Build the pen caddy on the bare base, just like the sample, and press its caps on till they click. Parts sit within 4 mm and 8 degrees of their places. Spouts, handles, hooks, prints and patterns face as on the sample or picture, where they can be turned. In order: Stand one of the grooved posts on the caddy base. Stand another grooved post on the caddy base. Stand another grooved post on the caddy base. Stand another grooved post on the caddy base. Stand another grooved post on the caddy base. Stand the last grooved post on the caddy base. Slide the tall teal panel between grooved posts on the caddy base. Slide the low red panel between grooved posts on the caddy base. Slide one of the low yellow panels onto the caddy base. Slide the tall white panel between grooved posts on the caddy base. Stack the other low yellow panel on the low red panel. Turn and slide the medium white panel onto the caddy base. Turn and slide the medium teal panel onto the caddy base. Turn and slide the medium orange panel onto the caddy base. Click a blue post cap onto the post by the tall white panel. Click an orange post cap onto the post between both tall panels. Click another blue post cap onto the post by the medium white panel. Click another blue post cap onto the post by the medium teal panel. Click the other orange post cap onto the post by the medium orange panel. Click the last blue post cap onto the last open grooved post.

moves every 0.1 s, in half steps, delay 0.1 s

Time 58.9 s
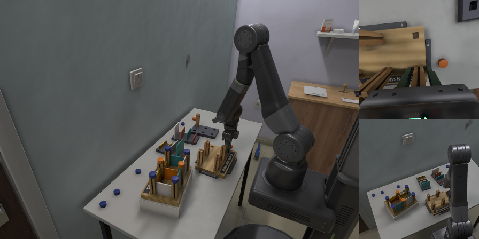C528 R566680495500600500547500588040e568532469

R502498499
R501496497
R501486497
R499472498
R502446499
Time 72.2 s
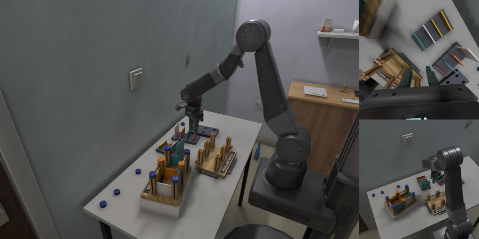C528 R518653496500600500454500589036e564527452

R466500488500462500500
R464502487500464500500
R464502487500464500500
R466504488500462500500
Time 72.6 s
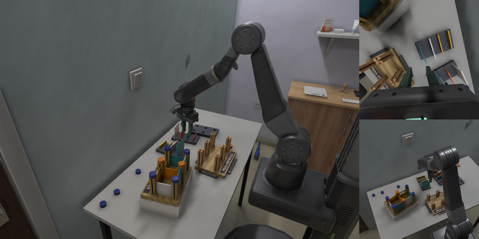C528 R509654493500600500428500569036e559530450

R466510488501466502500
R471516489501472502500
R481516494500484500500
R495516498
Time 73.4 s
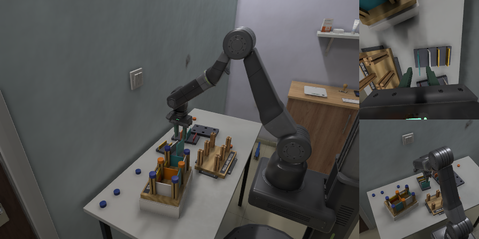C528 R502658491500600500415500553036e553534451

hold
R502508499500500500484
R502518499
R502532499
R502540499
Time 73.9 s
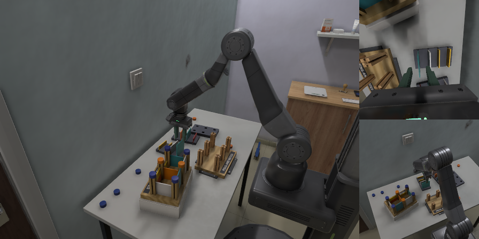C528 R502661491500600500415500553036e552535451

R502538499
R502530499
R502522499
R502516499
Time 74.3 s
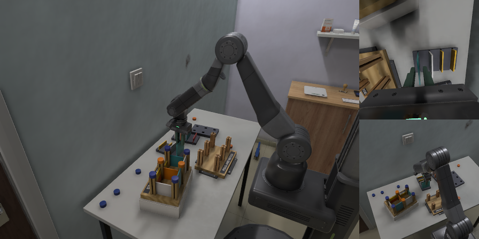C528 R502669491500600500415500553020e547538453

hold
hold
R502498499
hold
R502498499501500502495
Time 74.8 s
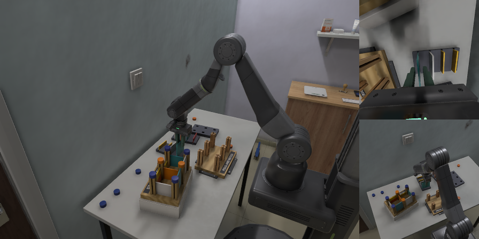C528 R502671491500600500415500553020e546540454

hold
hold
R502500499500500500495
hold
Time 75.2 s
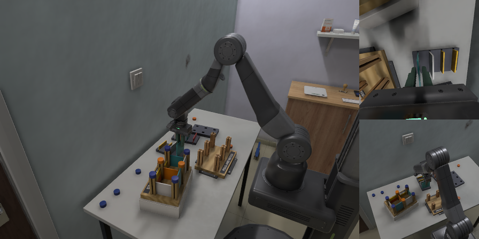C528 R502671491500600500415500553011e546539454

R502498499500500500497
hold
R502498499500500500497
hold
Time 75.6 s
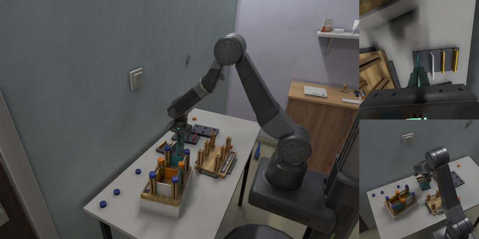C528 R502671491500600500415500553003e546539454

hold
R500498500
R500488500
R502474499500500500505
R504460499
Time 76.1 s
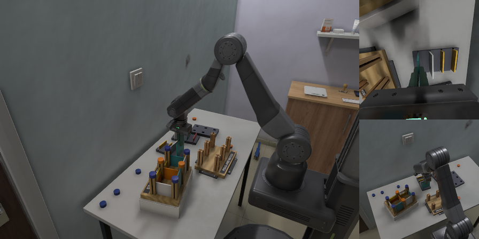C528 R502668491500600500415500553003e548538453

R513450500
R530438502500498500500
R553432505
R572434507500496500500
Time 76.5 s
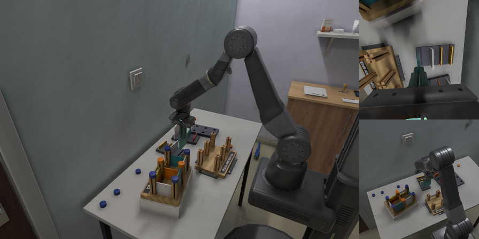C528 R507657492500600500415500552003e554533451

R585440507500496500500
R589446507500496500500
R592452508499496498500
R589462507499496498500
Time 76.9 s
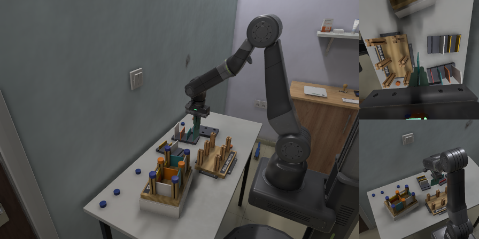C528 R528644494499600500413499549003e576521446

R580472506500496500500
R559488505
R539504503501498497500
R520516502
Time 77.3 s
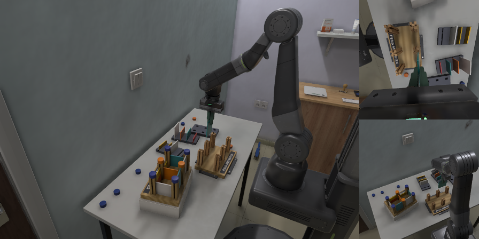C528 R541641495500600500412500547003e585518444

R506518500
R500512500
hold
hold
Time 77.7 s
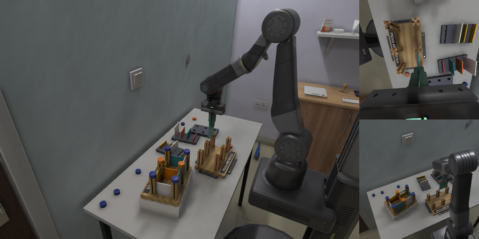C528 R542644495500600500412500547003e583519445

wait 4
R499504498
R497508499
R499508498
R500506500
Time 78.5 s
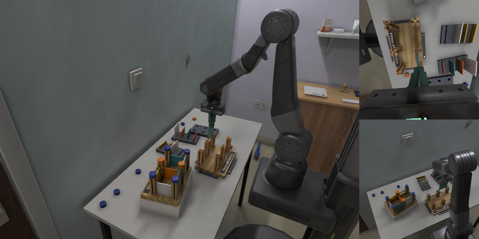C528 R541645495500600500412500547003e582519446

R502508499
R502508499
hold
hold
